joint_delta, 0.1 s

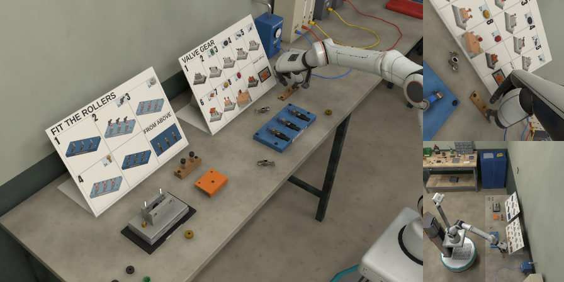R joints 17 24 86 -9 27 -39, 775 -231 46, 12 -41 -90, 98 17 5, 6, tips 21 47 177, 22 87 178, 8 61 105, -14 57 94, -30 56 85. Torso joints 346. Base. Camera -44 1082 1099, 51 -54 -67, -72 -69 0

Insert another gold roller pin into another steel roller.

R501503502502495500498t500502499i500497499m500500500r500499500l501500500
